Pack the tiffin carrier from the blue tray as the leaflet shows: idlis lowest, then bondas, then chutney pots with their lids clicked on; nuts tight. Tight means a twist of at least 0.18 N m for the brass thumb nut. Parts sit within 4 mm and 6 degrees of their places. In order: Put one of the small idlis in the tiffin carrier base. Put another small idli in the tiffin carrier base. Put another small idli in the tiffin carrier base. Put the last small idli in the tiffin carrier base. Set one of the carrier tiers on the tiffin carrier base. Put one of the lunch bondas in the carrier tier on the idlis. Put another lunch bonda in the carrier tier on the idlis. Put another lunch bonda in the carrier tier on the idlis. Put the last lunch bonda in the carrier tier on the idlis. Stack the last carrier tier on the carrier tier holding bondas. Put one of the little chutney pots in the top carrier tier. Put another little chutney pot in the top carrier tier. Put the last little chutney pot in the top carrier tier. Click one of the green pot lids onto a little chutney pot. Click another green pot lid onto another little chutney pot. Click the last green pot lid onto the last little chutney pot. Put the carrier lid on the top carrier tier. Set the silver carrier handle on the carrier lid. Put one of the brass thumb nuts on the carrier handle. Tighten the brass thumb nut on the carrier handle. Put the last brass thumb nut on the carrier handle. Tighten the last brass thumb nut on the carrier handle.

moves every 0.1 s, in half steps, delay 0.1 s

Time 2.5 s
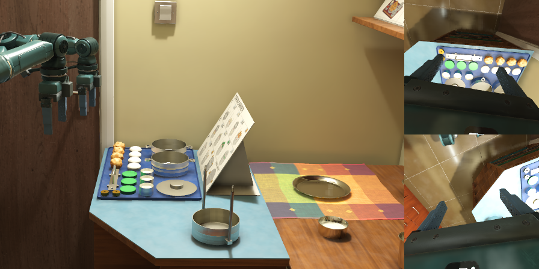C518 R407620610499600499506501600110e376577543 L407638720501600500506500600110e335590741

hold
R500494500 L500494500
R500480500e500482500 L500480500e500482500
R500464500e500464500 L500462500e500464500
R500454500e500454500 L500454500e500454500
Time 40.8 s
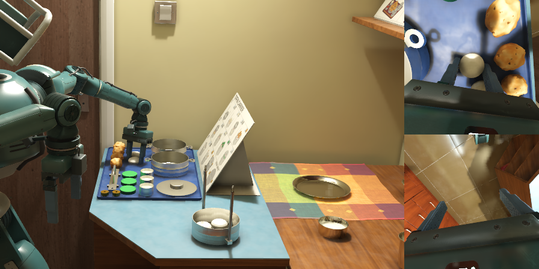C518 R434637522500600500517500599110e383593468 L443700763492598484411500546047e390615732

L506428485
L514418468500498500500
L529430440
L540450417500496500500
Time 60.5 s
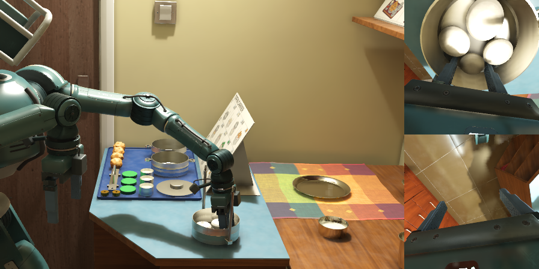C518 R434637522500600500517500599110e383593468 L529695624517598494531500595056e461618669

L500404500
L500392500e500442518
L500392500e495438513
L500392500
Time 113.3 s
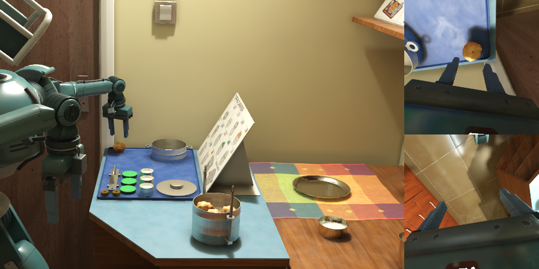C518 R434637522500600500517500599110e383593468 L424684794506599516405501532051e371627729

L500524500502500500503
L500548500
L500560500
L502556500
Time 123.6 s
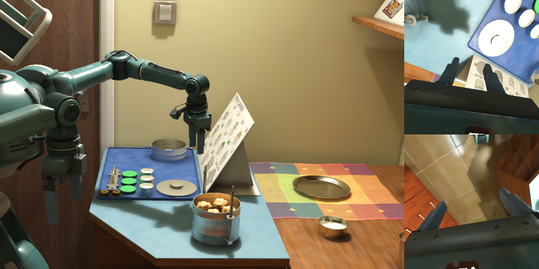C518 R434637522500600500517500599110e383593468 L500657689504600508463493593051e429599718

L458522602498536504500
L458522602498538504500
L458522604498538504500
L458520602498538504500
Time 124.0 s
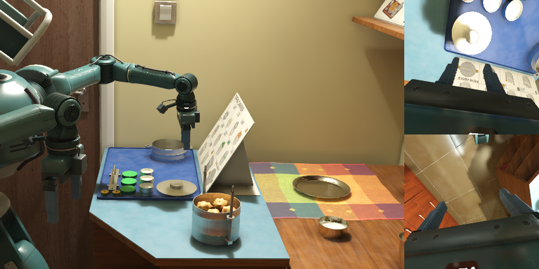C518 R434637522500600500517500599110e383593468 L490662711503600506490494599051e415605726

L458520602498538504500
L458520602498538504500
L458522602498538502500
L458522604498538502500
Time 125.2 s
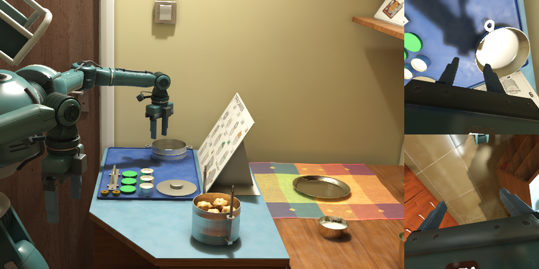C518 R434637522500600500517500599110e383593468 L464676771501600500562500578051e402611731

L497512508
L498504502502502500500
hold
L500500500500500500500
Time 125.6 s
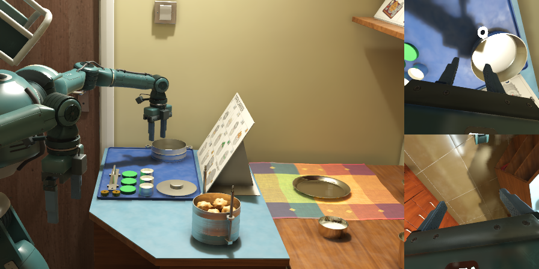C518 R434637522500600500517500599110e383593468 L464678772501600500564500577051e402611730

hold
hold
L500524500500500500467
L502548502
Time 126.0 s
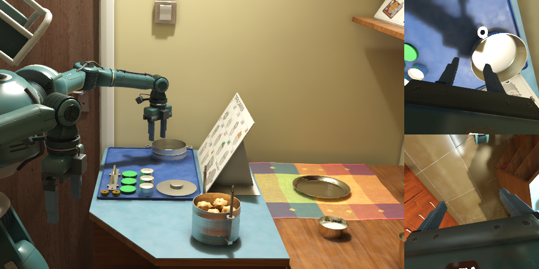C518 R434637522500600500517500599110e383593468 L464679772501600500564500577050e403611730

L502560502
L500556500
L500542500
L500528500
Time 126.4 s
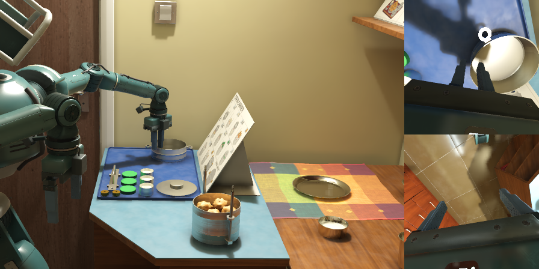C518 R434637522500600500517500599110e383593468 L464691773500600500564500577018e408612729

L500514500
hold
hold
hold
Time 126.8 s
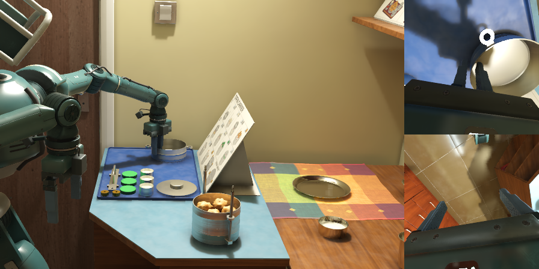C518 R434637522500600500517500599110e383593468 L464693773501600500564500577018e408612729

L500500500500500500482
hold
hold
hold
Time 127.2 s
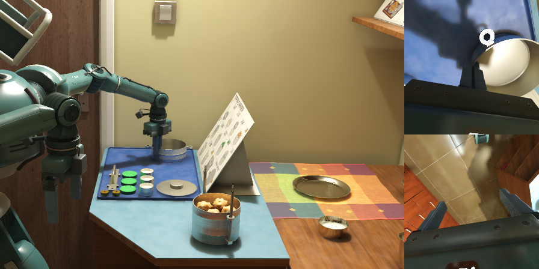C518 R434637522500600500517500599110e383593468 L464693773501600500564500577002e408612729

hold
hold
L501476494
L506452483500504500500
L512442452500512500500
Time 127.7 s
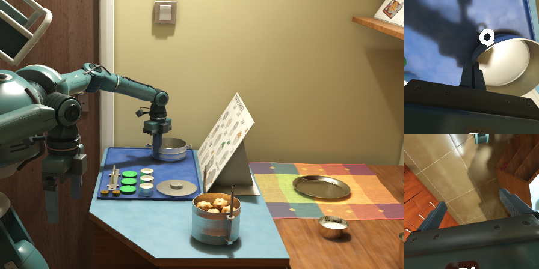C518 R434637522500600500517500599110e383593468 L464689771501600500565500576002e405611730

L521442423500518500500
L525444406500522500500
L526450400500524500500
L526454398500526500500
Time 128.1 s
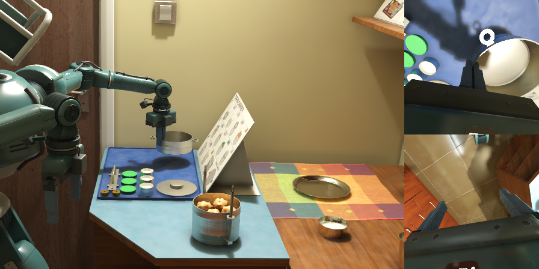C518 R434637522500600500517500599110e383593468 L469677753500600500576500565002e398611731

L528456396500526500500
L528456398498526500500
L528456398498526500500
L526456398500526500500
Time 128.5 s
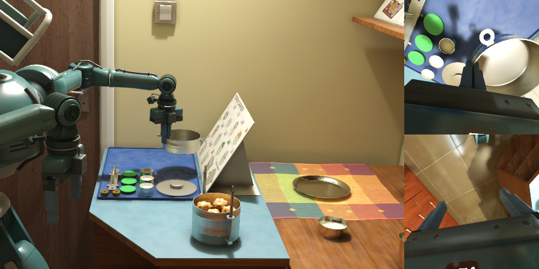C518 R434637522500600500517500599110e383593468 L475668731500600500587500550002e400610731

L526456398500526500500
L528454396498526500500
L528456398498524500500
L526456398500524500500e550478480
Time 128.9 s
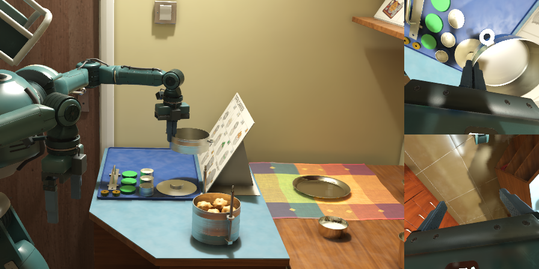C518 R434637522500600500517500599110e383593468 L481658709500600500595500533002e409608729

L526456398500526498500e555472475
L526454398500526498500e555468473
L526456400500524500500
L528456396498526500500
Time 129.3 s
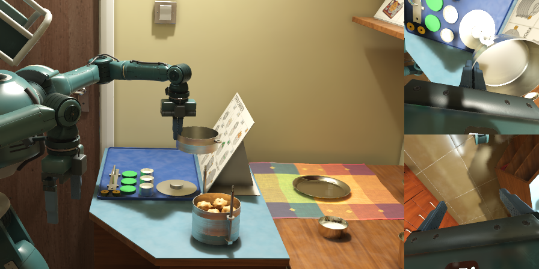C518 R434637522500600500517500599110e383593468 L487649688500600500599500514002e422601723

L528458396498526500500
L528464396500524498500
L527474394500524498500
L527482392500526500500e563476436
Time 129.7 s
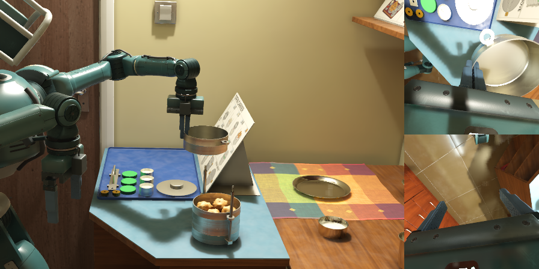C518 R434637522500600500517500599110e383593468 L493641665500600500600500496002e436596712

L529484392500526500500e558472431
L529484390500526498500
L527490392498524498500
L523516407498520498500
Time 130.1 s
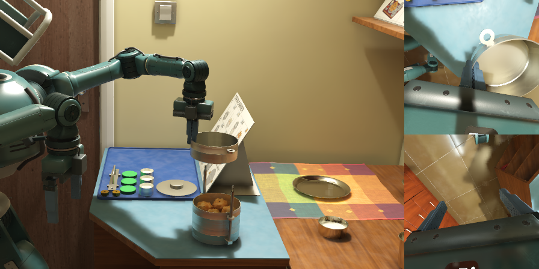C518 R434637522500600500517500599110e383593468 L500638642500600500597500477002e449592696

L519544427500516498500
L511564460500510500500
L505568487e507520493
L500554500e500516504
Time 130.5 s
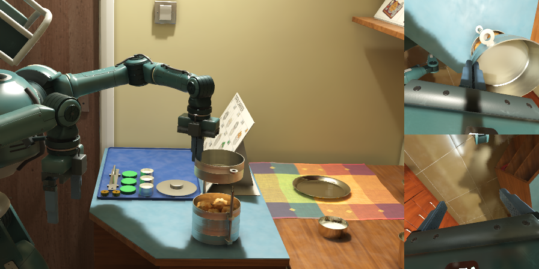C518 R434637522500600500517500599110e383593468 L503650632499600500595501469002e454596689

L500534502
L500516500
L500504500500500498500
hold
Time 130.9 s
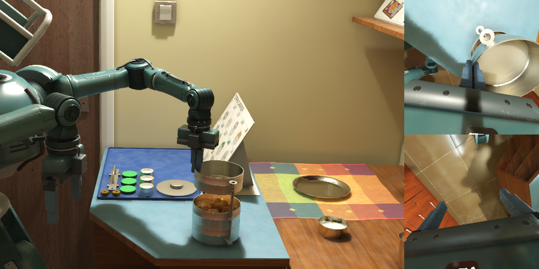C518 R434637522500600500517500599110e383593468 L503655632500600500595500469002e454598689

hold
L500508500
L500520500
L500526502500500498500
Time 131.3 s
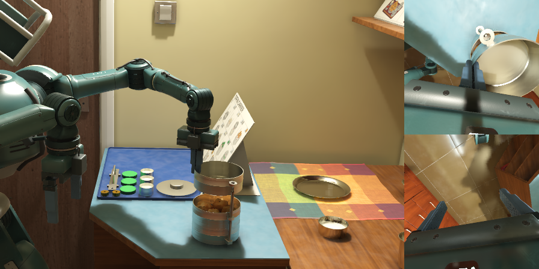C518 R434637522500600500517500599110e383593468 L503657632500600500595500469002e454599689

L500526500
L500522500
L500518500
L500512500
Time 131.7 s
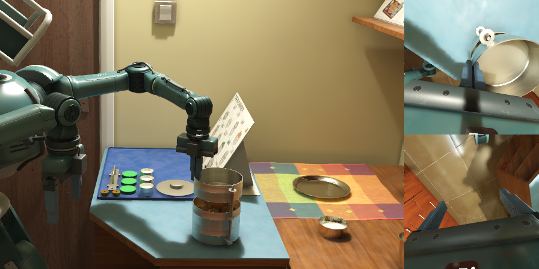C518 R434637522500600500517500599110e383593468 L503662632501600500595500469002e454601690

hold
hold
hold
L500514500
L500530500
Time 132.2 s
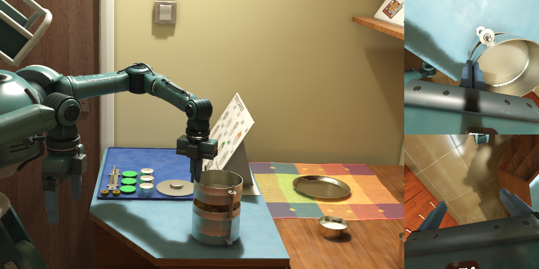C518 R434637522500600500517500599110e383593468 L503663632501600500595499469002e454602690

L500534500
L502526500
L500512500
hold
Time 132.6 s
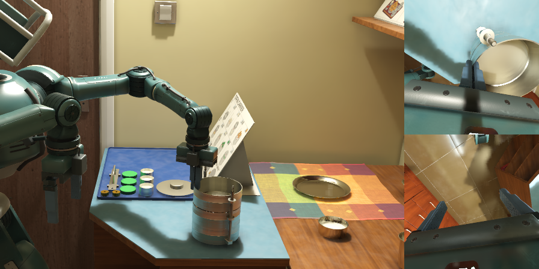C518 R434637522500600500517500599110e383593468 L503669632501600500595499469002e455604689

L500502500
hold
L500502500500500500512
hold
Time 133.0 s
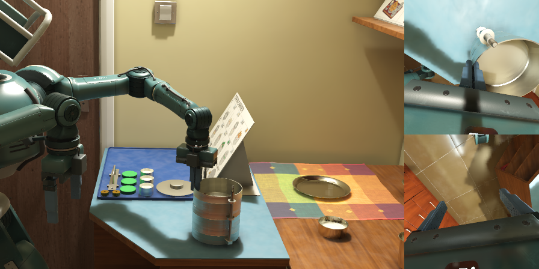C518 R434637522500600500517500599110e383593468 L503669632501600500595499469008e455604689

hold
hold
L500500500
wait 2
L500478500
L500454504500498500500e496472502
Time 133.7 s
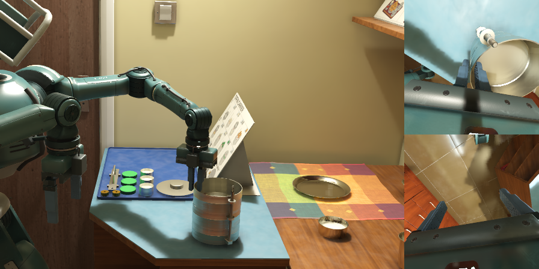C518 R434637522500600500517500599110e383593468 L503669632501600500595499469014e455604689

L498430514500490500500
L493420529500482500500
L488428548500474500500
L486448564500468500500
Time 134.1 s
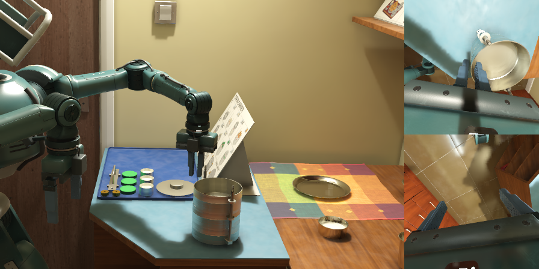C518 R434637522500600500517500599110e383593468 L502654637501600500598499478014e451597694

L485472578500466502500
L482488587500464502500
L483496589500464500500e453500558
L481496589500466500500
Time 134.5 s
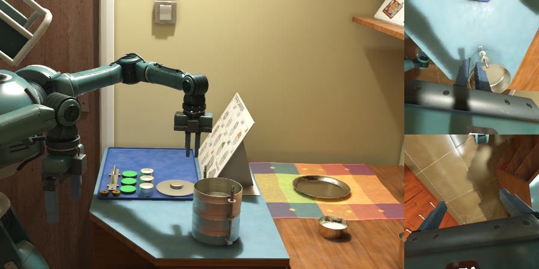C518 R434637522500600500517500599110e383593468 L498649654501600500600499504014e442597707

L480496585500466502500
L482496583500468502500
L487496572500472500500
L489498560502478500500
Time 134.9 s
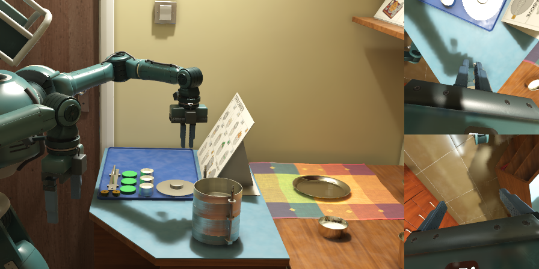C518 R434637522500600500517500599110e383593468 L494648672500600499596500528014e432599716

L493498539502484500500
L495498525500490500500
L497500512
L498500504
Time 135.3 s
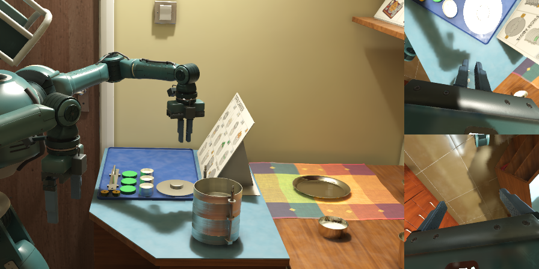C518 R434637522500600500517500599110e383593468 L492648679501600499593500538014e428600719

hold
hold
B501499502
B504495508
B508488517
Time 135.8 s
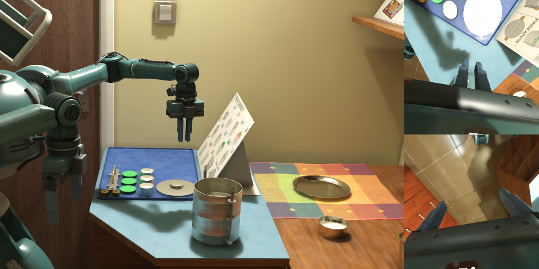C518 R435637522500600500516500599110e385593467 L492648680501600499592500539014e427600719

B512482526
B516477533
B520473539
B522469545
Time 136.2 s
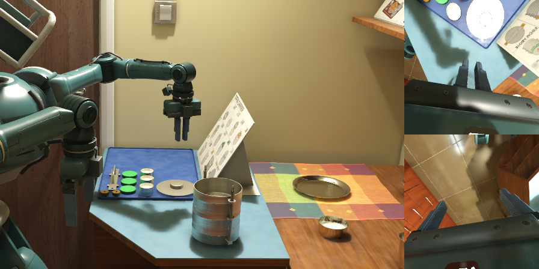C518 R447637519500600500507500600110e402593460 L489648681501600500588500547014e421600714

B524467550
B526466552
B526466552
L502502500500500502500 B525466551
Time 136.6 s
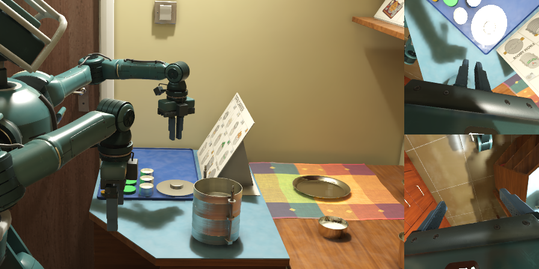C518 R467637517500600500492500600110e431593451 L484648683501600500580500560014e412600706

L500500500 B524467548
B522470545
B519474539
B515479532
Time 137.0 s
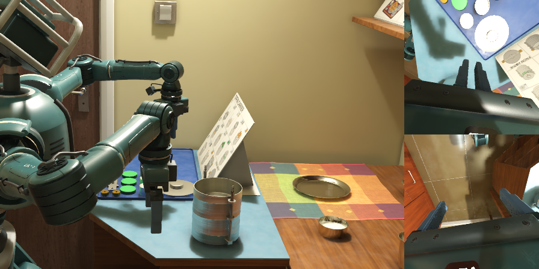C518 R485637517500600500478500598110e458593448 L479648685500600500571500570014e405600697

B512484524
B508489516
B503495507
hold
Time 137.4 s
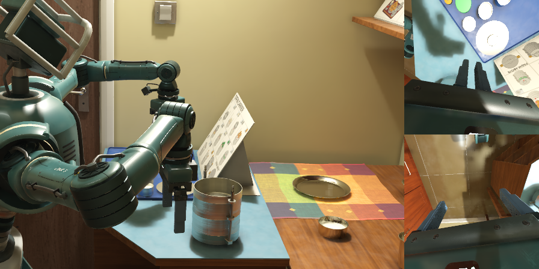C518 R492637518500600500473500596110e469593447 L477648685500600500568500574014e403600693

hold
hold
hold
hold
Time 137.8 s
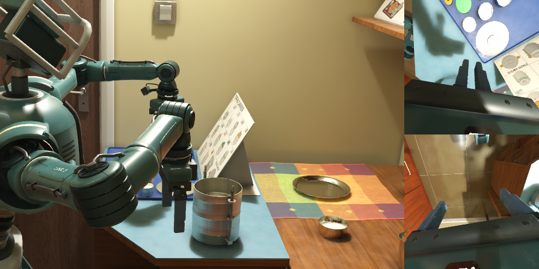C518 R491637518500600500474500596110e468593447 L477648685500600500568500573014e403600694

hold
L493516511500498500540
L485536524500494500540
L472558538500490500540
L467570546500488500536
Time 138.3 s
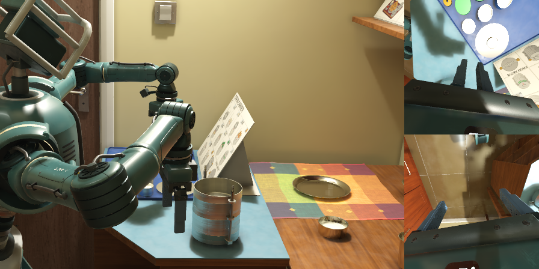C518 R491637518500600500474500596110e468593447 L475653688500600500566500575029e399603694

L464578553500488500500
L464578553500488500500
L464578551502486500500
L466574548502488498500
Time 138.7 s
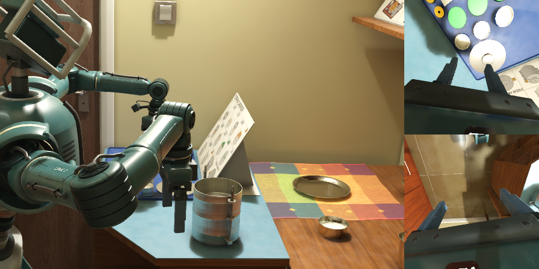C518 R491637518500600500474500596110e468593447 L467669699500600500558500581061e392608695

L471562542500490498500
L478550533500492500500
L485534522500494500500
L490522515500496500500
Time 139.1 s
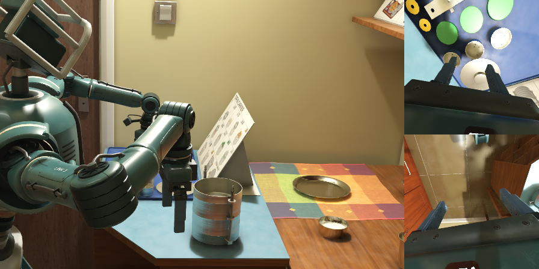C518 R491637518500600500474500596110e468593447 L461682707500600500552500585061e389610695

L495510509
hold
hold
L500522498
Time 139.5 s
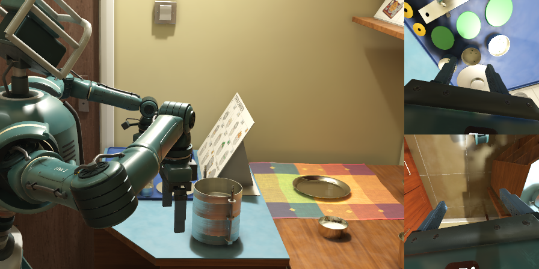C518 R491637518500600500474500596110e468593447 L460684709500600500551500586061e389610695

L502544498
L500556498
L500552498e518502502
L500540500
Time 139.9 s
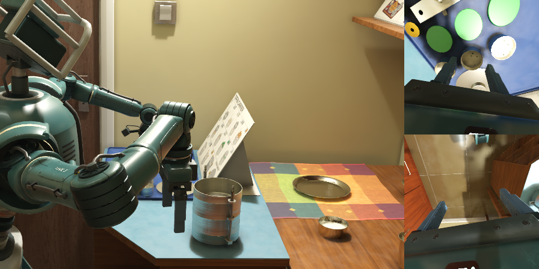C518 R491637518500600500474500596110e468593447 L461693708500600500551500586061e392612695

L502524502502500498500
L498514500
hold
hold
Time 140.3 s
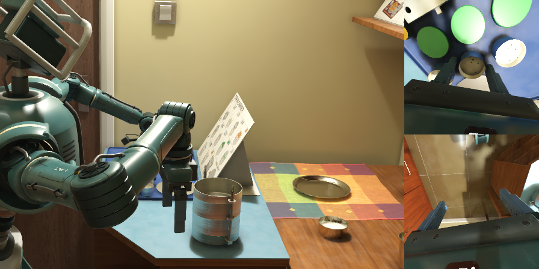C518 R491637518500600500474500596110e468593447 L461698708501600500551499586061e393612695

hold
L500500500500500500460
L500500500500500500460
L500500500500500500460
L500500500500500500460
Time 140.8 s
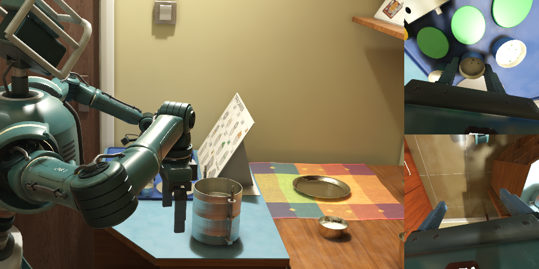C518 R491637518500600500474500596110e468593447 L461698708501600501551499586047e393612695

L500500500500500500490
L500500500500500500490
L500500500500500500490
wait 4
L502478500
L504452498
L510428483
